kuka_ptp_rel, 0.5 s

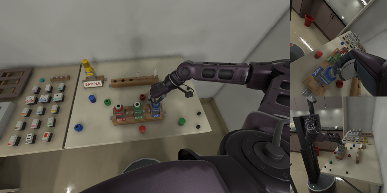R joints 66 69 -90 116 102 -44 -52, 379 -169 152, 3 3 -100, 9 100 3, 4, tips 13 30 104, 19 43 105, 5 50 105, -8 36 47, -18 35 43. Torso joints 772. Base. Head -19 58. Camera 116 -25 659, 51 -17 -84, -32 -95 0

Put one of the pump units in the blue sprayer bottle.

PTP_REL {A1 -0.03, A2 -0.15, A3 0.16, A4 -0.37, A5 0.66, A6 -0.39, A7 -0.97}
GRIP(8.7)
SET_thumb({thumb_x -1.3, thumb_y -18.3, thumb_z 5.4})
SET_index({index_x 1.2, index_y 6.9, index_z 1.7})
SET_middle({middle_x 0.4, middle_y 15.1, middle_z 6.1})
